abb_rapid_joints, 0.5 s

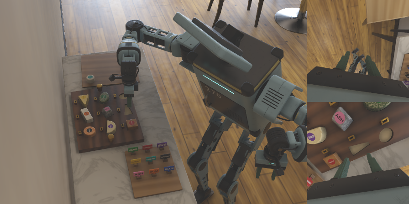R joints 102 83 -79 130 -93 90 91, 359 -373 91, 1 0 -100, -68 -73 0, 53. L joints -27 92 67 132 102 -101 -99, 328 391 182, 0 0 -100, 59 -81 0, 48. Torso joints 428. Base. Camera 1306 750 1441, -52 -52 -68, -72 70 1
T_ROB_R: MoveAbsJ [101.5,82.6,-79.0,130.4,-92.8,89.7,90.6], vmax, fine, tool0;
T_ROB_R: g_MoveTo 52.7;
T_ROB_L: MoveAbsJ [-26.8,92.0,66.8,132.3,101.6,-100.8,-98.5], vmax, fine, tool0;
T_ROB_L: g_MoveTo 47.9;
Set_torso [427.8];
Set_base [0.0,0.0,0.0];

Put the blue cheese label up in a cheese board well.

T_ROB_R: MoveAbsJ [103.7,108.9,-84.0,131.8,-90.5,84.8,81.9], vmax, fine, tool0;
T_ROB_R: g_MoveTo 46.7;
T_ROB_L: MoveAbsJ [-26.6,92.0,67.0,132.3,101.7,-101.0,-98.5], vmax, fine, tool0;
Set_torso [426.7];
